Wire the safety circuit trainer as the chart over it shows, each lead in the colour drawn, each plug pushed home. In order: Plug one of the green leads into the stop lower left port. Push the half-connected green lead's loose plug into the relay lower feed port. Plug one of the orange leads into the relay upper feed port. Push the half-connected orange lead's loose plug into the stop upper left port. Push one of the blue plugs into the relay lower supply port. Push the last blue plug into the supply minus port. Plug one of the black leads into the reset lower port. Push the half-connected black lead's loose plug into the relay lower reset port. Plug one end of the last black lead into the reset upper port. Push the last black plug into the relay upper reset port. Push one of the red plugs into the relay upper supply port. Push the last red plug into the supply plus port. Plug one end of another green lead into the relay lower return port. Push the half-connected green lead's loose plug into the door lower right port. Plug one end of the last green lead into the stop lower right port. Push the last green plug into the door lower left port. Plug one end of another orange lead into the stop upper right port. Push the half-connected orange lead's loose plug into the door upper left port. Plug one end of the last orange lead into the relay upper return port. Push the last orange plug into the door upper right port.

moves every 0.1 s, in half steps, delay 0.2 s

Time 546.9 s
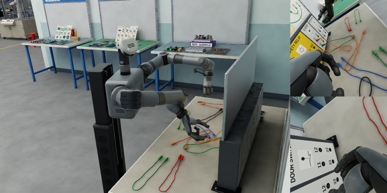C523 R563678545594524478468582452037t517520623i526573624m506574624r487540567e474612513 L592680670500600500514500599014t517475608i526432609m506456575r487460566e527630743

B500500447
B500500443
R499500498 B500500439
L499500498 B500500435
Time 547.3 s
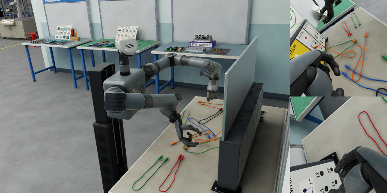C523 R549678530590524465462582457037t517520623i526573624m506574624r487540567e457612511 L596680650500600500528500596014t517475608i526432609m506456575r487460566e541630732

B500500430
B500500427
B500500423
R497500500 B500500420
